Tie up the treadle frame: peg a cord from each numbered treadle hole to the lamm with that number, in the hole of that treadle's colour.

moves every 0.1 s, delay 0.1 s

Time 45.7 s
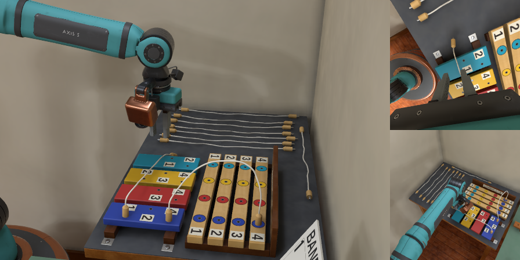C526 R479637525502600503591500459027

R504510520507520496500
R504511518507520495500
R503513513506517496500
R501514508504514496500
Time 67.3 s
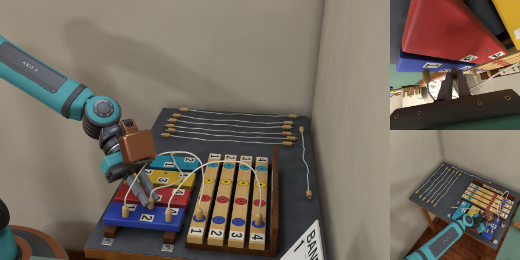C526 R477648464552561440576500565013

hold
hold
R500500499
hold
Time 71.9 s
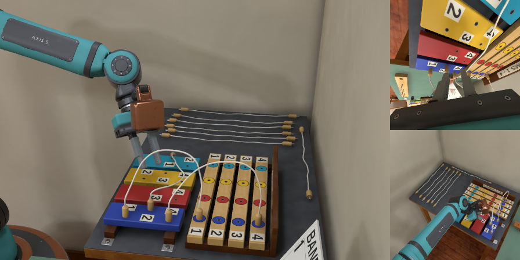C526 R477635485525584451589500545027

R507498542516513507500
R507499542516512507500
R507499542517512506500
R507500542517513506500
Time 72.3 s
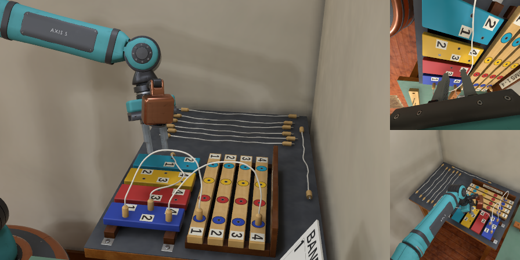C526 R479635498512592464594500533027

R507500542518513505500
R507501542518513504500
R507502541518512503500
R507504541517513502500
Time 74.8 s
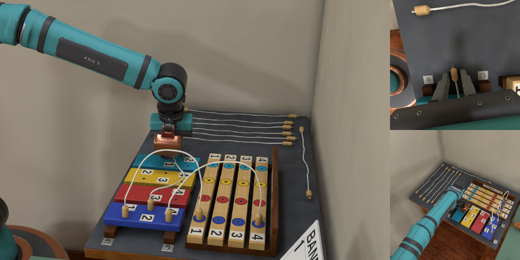C526 R486660536501599517600500496027

hold
hold
hold
R499497500
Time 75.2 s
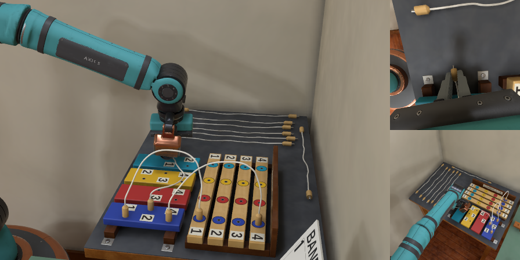C526 R486660536501599517600500496013

R499489500
R499481500
R499473500
R498472501
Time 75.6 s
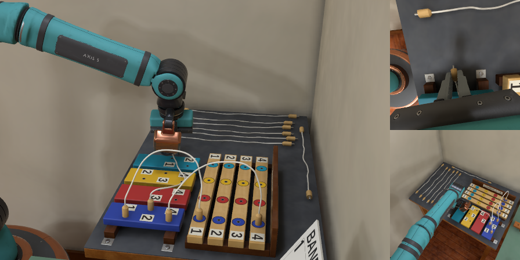C526 R486655536501599517600500496013

R499479501
hold
R499497500
hold
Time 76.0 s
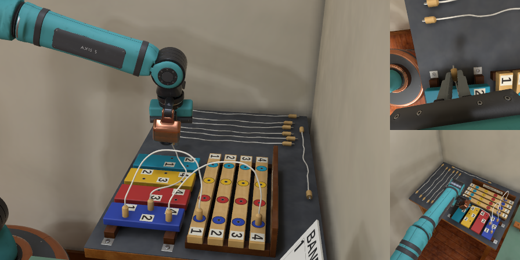C526 R486650536501599517600500496013

hold
hold
R500487497497500500500
R502475492495501500500
R506462481490501500500
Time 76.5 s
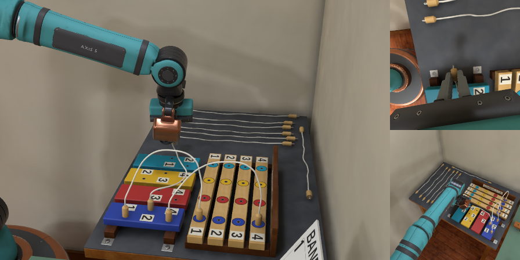C526 R486646535501599514600500496013

R510459469486502501500
R515463455482502501500
R518472446481503501500
R520483440480503501500
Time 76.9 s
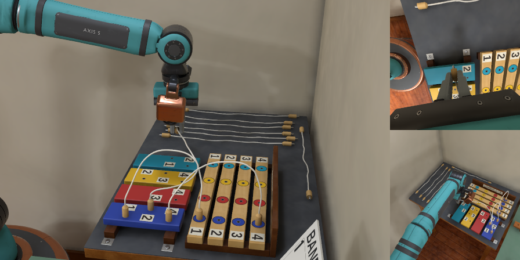C526 R491634521500600495600500494013

R520490437480503501500
R521496436480503501500
R521498436480503501500
R521499436481502502500
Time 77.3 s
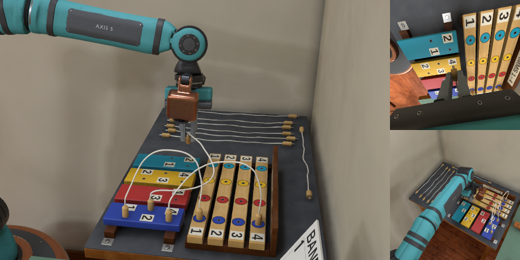C526 R498631502497597475600500490013

R521499436481502502500
R521499436481502502500
R521500437480502502500
R521501437480503502500
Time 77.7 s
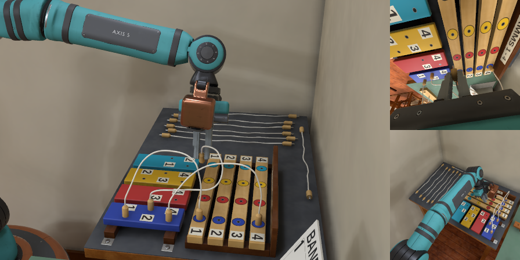C526 R506631479494589454599501487013

R520505439481503502500
R515516446483502502500
R509527456485501502500
R503531471489501501500
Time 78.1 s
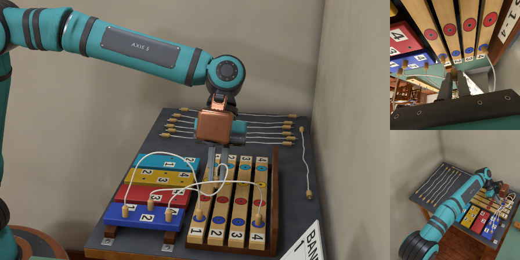C526 R512635458489576436599500484013

R500528482493501500500
R498518492497500500500
hold
hold
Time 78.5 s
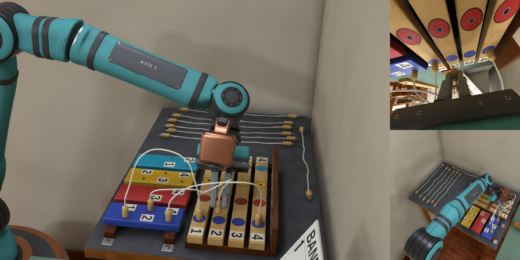C526 R513644452488571430599500483013

hold
hold
hold
hold
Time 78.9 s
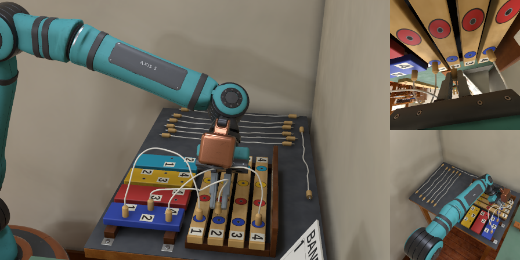C526 R513644452488571430599500484013

hold
R499499501
R499503502
R500507503
R500510503
R500509502
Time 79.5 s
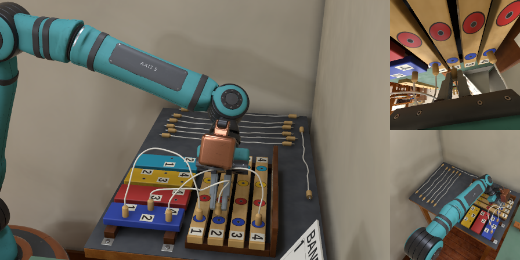C526 R513646452488571430599500484013

R499506500
R498503498
R498502499
R498501500
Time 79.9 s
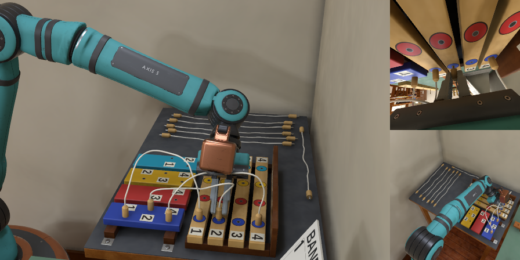C526 R513648452489571430599500484013

R499502501
R499502502
R499502501
R498502499
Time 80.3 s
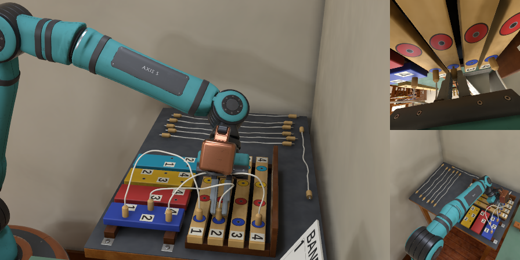C526 R513649453488571430599500484013

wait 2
R499505499
R499508499
R499511499
R499512499
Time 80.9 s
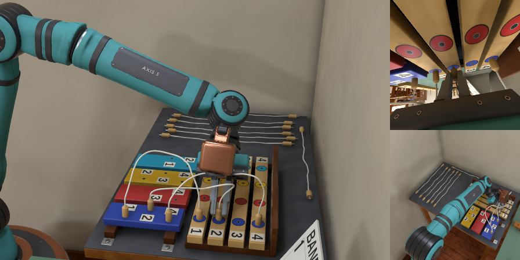C526 R513649453489570430599500484013

R499511499
hold
hold
R499502499
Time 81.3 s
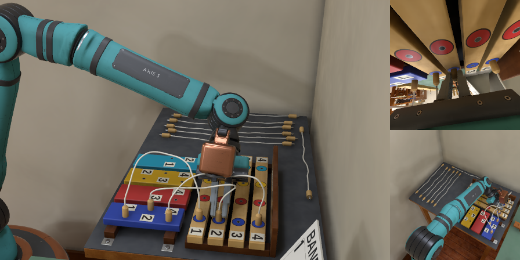C526 R513650453489570429599500484013

R499497499
R499496499
hold
hold
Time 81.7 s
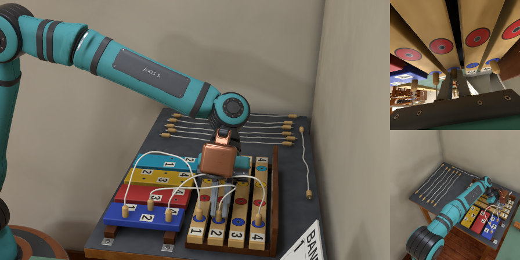C526 R513650453488571431599501483013

hold
R499496500499500499510
R499496500499500499508
hold
hold
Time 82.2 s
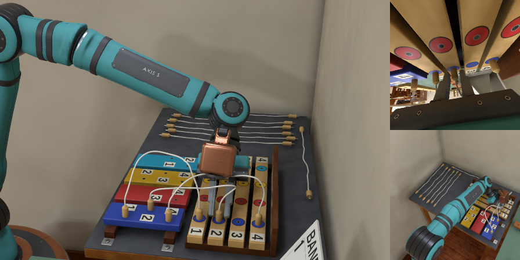C526 R513650452488571430599500483021

R499492504500499500500
R500481510502497500500
R498470520504493500500
R495465532507488499500
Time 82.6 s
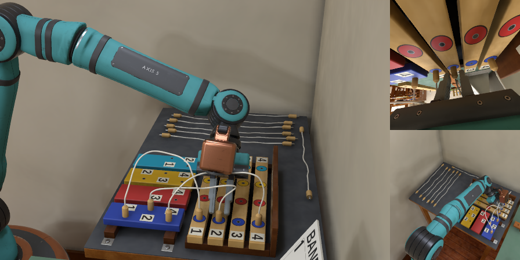C526 R514648454489571431599500485021

R491468542510484499500
R488476549512481499500
R487485551512480500506
R486492552512480501500
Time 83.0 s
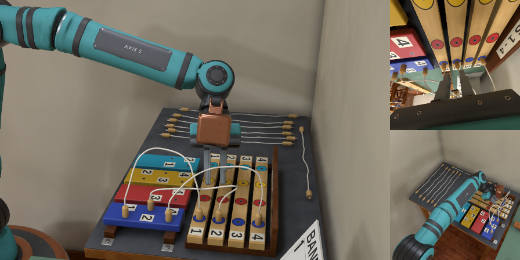C526 R511636469503579439600500505021

R486496554512480502500
R485498554513480503500
R485499554513480504500
R485500554512480505500
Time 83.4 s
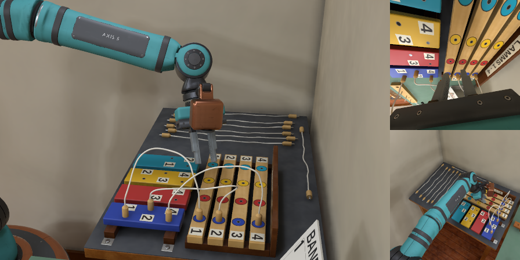C526 R507635486513586452596500527027

R485500555512480505500
R485499555511480506500
R485499554511481506500
R485500554511481507500
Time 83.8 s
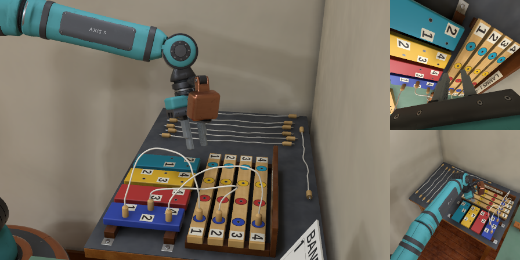C526 R502635505518593468587500550027

R485500554511480508500
R485499554510480508500
R485499555509480509500
R485500555509480510500
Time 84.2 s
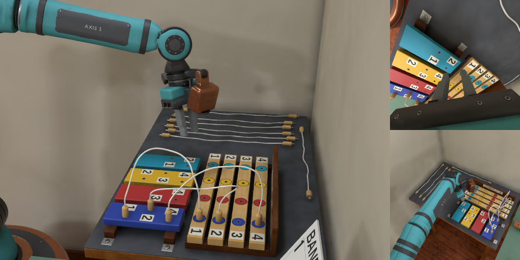C526 R497635525515598484572500570027

R485500555508480510500
R485501554507480511500
R485501553506481511500
R485504553506481512500
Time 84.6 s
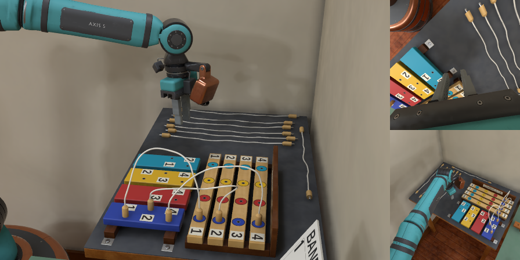C526 R492635544506600496553501585027

R485508552506481512500
R486513549505481512500
R488519541504482510500
R491523530503486509500
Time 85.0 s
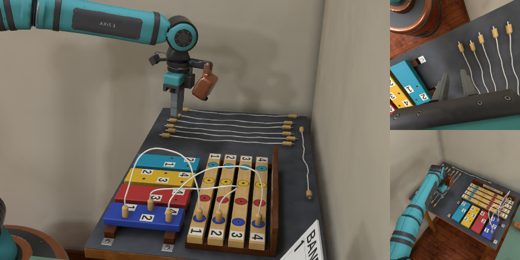C526 R488638563492600502531501595027

R494520517502491506500
R497512508
hold
hold
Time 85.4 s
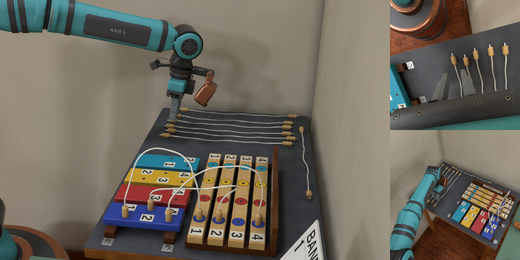C526 R485645571483599503517500598027

R499499500500500500500
hold
R497504500
R494512501
R490520501500499500500
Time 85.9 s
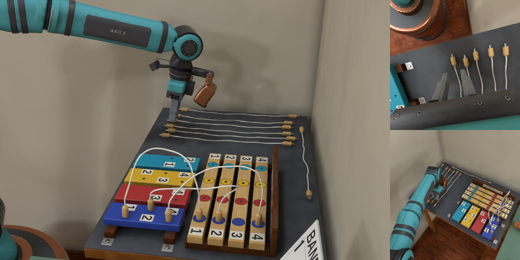C526 R485646571483599503517500599027

R488526502
R488527502
R490526501
R494521501
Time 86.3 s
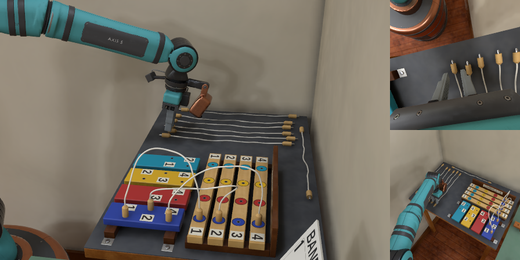C526 R481655572483598503516500599027

R497516500
R498509500
hold
R499500500
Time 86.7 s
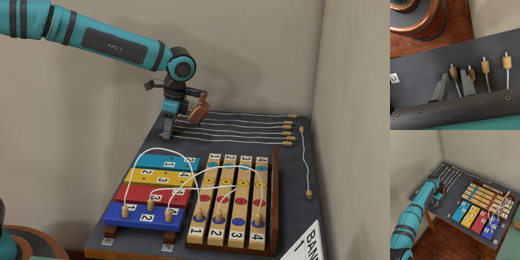C526 R480661572483598503516500599027

hold
R500499500500500500473
R499499500
hold
hold
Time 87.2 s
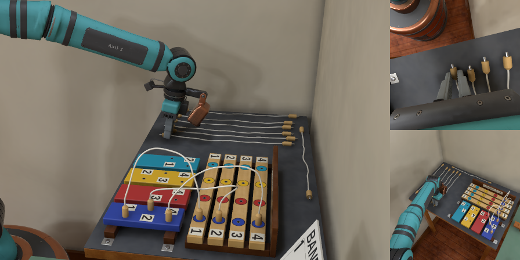C526 R480661572483598503516500599013

R499494500
R499486500
R499477500
R499472500
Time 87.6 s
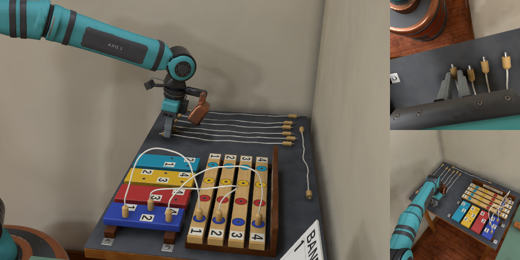C526 R480659572483598503516500599013

R499475500
R499484500
hold
hold
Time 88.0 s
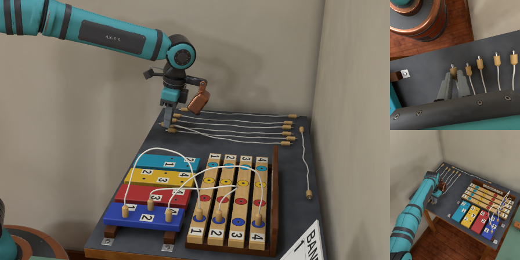C526 R480652572483599503516500599013

hold
R497489495499501498500
R495480488499503495500
R490475473498506491500
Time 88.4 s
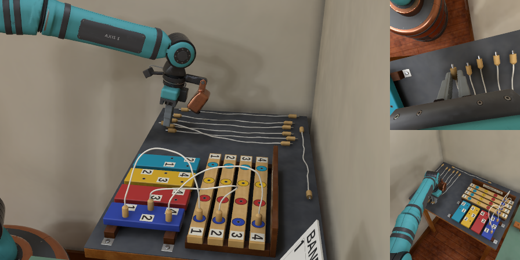C526 R480649570485599502518500598013

R485478459498508487500
R482481448497509485500
R481483444496510484500
R481484443494511485500
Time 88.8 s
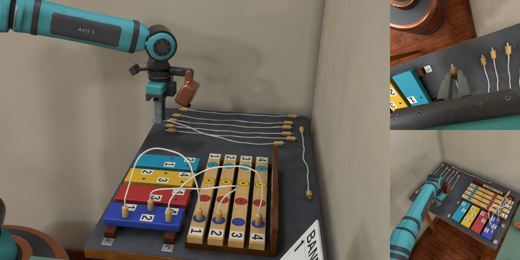C526 R475642556499600501527499596013

R481485442494511485500
R480484442493510485500
R480484441493510484500
R483484440492511484500
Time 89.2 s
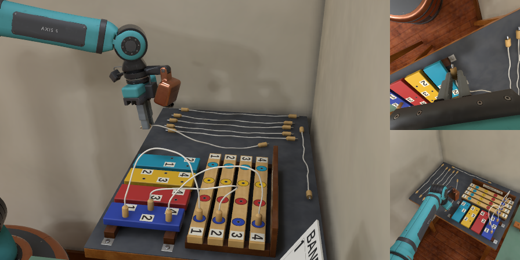C526 R468637536517598493539500592013

R488486439491511484500
R498488438490512484500
R509492438490512484500
R521495440490512485500
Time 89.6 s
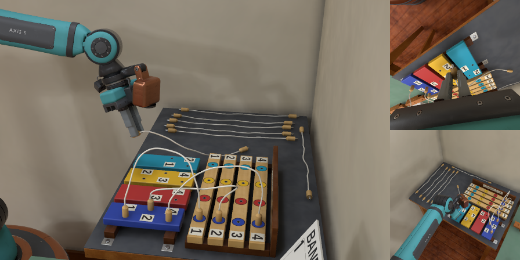C526 R465632514534592480551500586013

R530498442489512485500
R536500444489511486500
R538501445488511486500
R538502446488511487500
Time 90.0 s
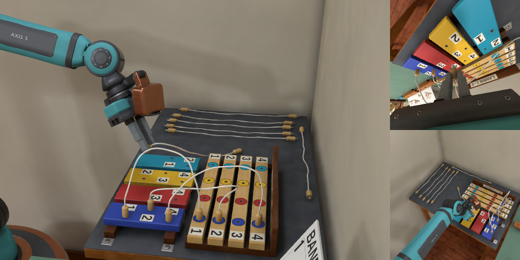C526 R476632494545581463563500578013

R537505447488511487500
R534514453488510488500
R529523462489509490500
R520528475492506493500
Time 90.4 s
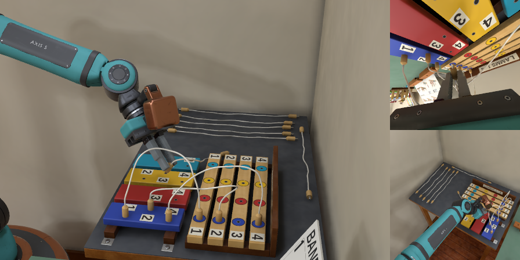C526 R490636474551566445574500568013

R512526485495504495500
R504517494
hold
hold
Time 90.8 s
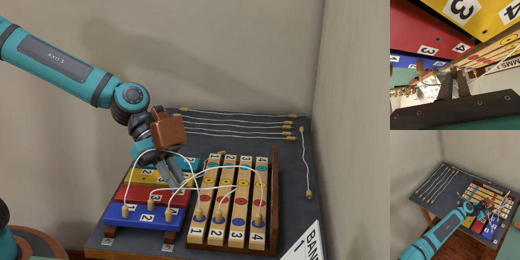C526 R493644470551561440576500565013

R499499500
hold
hold
hold
R498503501
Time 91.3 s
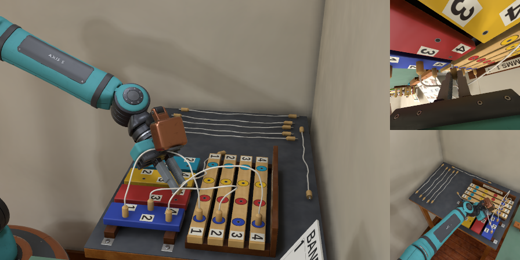C526 R493644470551562440576500565013

R497507502
R497510502
R498509501
R500507500
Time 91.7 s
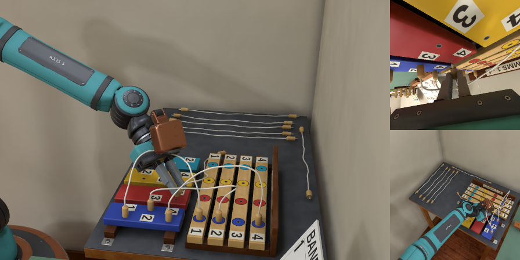C526 R492647470551562440576500565013

R500504499
R499502500
R498503501
R497503502
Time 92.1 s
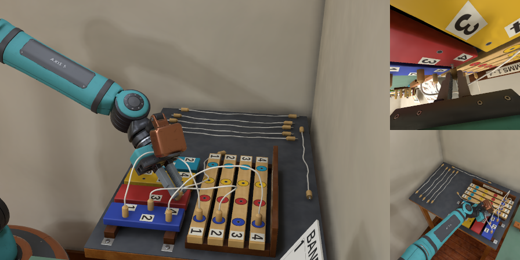C526 R493648470551561440576500565013

R497502503
R496501504
R495501505
R494500506
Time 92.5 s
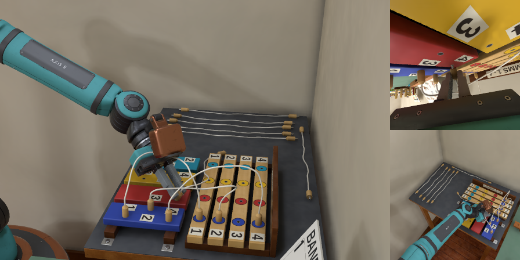C526 R492648470552561440576500565013

R493500507
R494500507
R494501506
R496501504
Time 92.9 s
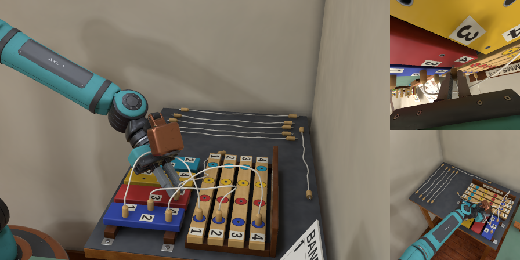C526 R491648472552560439576500565013

R498501502
hold
hold
R499500501
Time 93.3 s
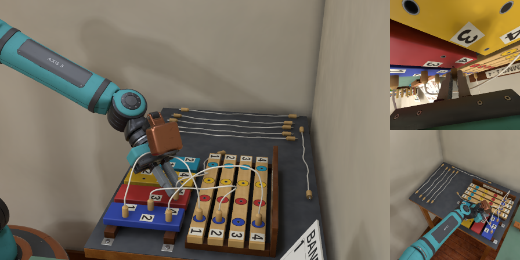C526 R490648473551561440576500565013

hold
hold
R499503501
R499507501
R499510501
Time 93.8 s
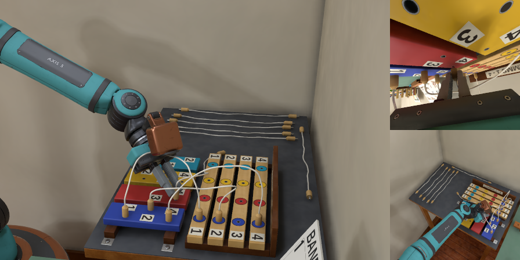C526 R490648473551561440576500565013

R499511501
R499509500
hold
R500507500
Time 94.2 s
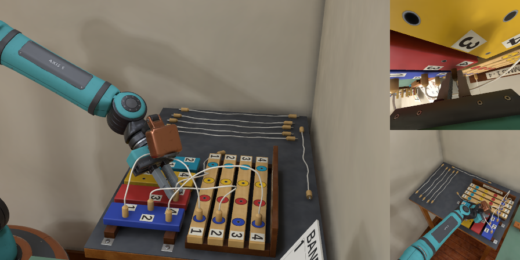C526 R490650473552560439576500565013

hold
hold
R500501500
R500497500
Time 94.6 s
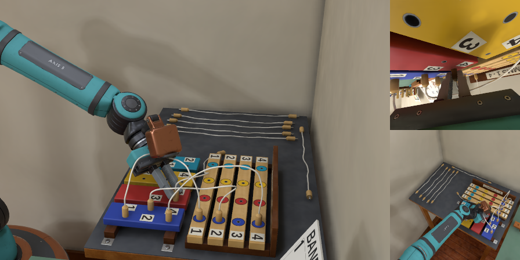C526 R490650473552560439576500565013

R499496500
hold
hold
R499496500500500499510
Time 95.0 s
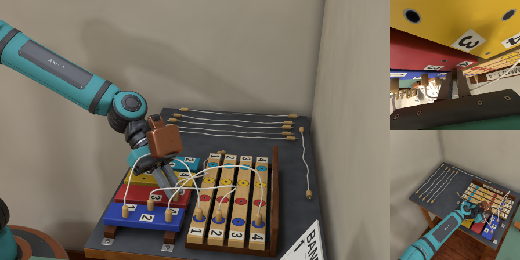C526 R490650473551562440576500565013

R499496500499500499508
hold
hold
hold
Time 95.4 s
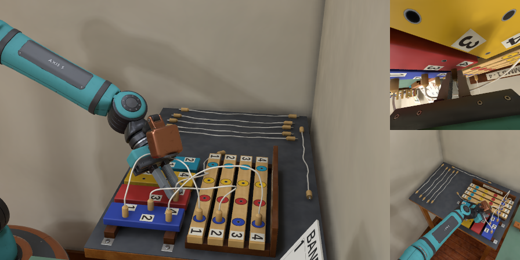C526 R490650473551562440576500565014

R499498501500500500500
R499497502
R495488505502503501500
R492477510503507503500
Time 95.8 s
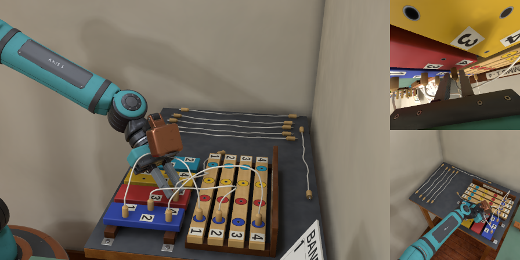C526 R490648473550562440577500564021

R493471517506512504500
R497473522508516506500
R503479525510518506500
R506484525511519507506
